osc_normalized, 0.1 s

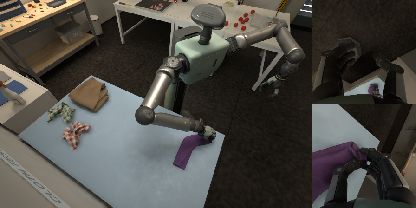R 442 -90 840, 25 61 -75, 29 69 66, 3, tips 0 -9 144, 23 0 144, 0 12 148, -23 -3 145. L 406 421 994, 0 0 -100, 97 -23 0, 43, tips 0 31 145, 23 -30 146, 0 -30 147, -23 -30 147. Base. Camera 649 -659 1824, -53 29 -80, 48 88 0

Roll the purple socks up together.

[-0.009, -0.015, 0.009, 0.088, -0.041, -0.001, 1.00, 0.000, 0.000, 0.000, 0.000, 0.000, 0.000, 0.000, 0.000, 0.000, 0.000, 0.000, 0.000, 0.000, 0.000, 0.000, 0.000, 0.000, 0.000, 0.30, 0.000, 0.000, 0.000, 0.000, 0.000, 0.000, 0.000, 0.000, 0.000, 0.000, 0.000, 0.000, 0.000, 0.000, 0.000]
